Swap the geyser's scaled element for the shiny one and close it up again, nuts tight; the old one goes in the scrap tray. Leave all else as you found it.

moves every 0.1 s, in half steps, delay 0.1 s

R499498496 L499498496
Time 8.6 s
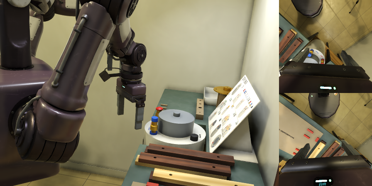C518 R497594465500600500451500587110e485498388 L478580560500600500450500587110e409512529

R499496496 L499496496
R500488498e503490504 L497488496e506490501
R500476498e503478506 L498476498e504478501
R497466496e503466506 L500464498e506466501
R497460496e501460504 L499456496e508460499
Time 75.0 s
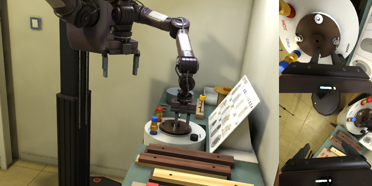C518 R486570513500600499588501547110e418488486 L555639555500600499598500479037e551532620

L469498470
L484498460
L500498456
L517498465
L530498482
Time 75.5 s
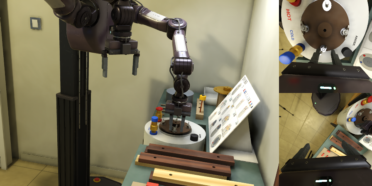C518 R486570512500600499588501547110e418488486 L550639547500600500598500479038e546533612

L535498501
L537498519
L530498538
L517496548
L501498550
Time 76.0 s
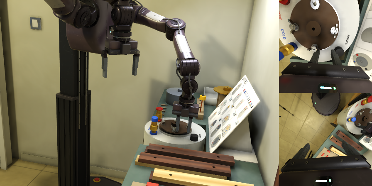C518 R486570512500600499588501547110e419488486 L557639547499600500598501479038e546534612

L482498543
L467498525e509494509
L460498506
L462498485
L468498472
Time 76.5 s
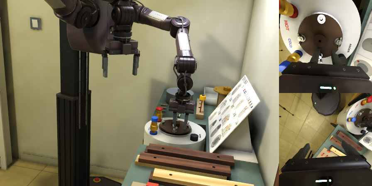C518 R486570513500600499588501547110e418488486 L553639555500600500598500479037e551532620

L479498481
L485498492
L494498503
hold
hold
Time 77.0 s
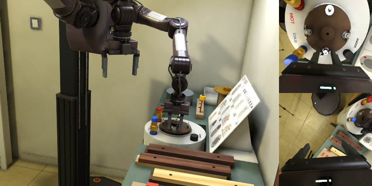C518 R486570512500600499588501547110e418488486 L548639551500600500598500479038e549533616

L500498502500500500462
hold
hold
hold
hold
